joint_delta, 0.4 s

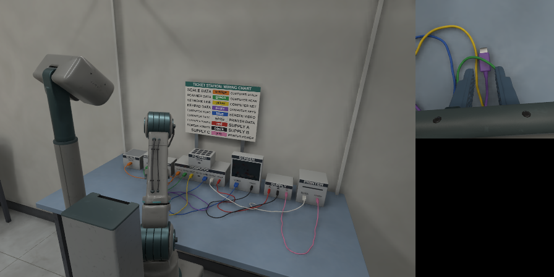R joints -23 29 8 102 -1 80 -167, 399 193 48, -46 -22 -86, -33 94 -6, 27. Torso joints 394. Base. Camera -502 -355 701, 89 30 -33, 33 -94 3

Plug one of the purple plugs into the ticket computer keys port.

R451521485526442477590500 B500500500
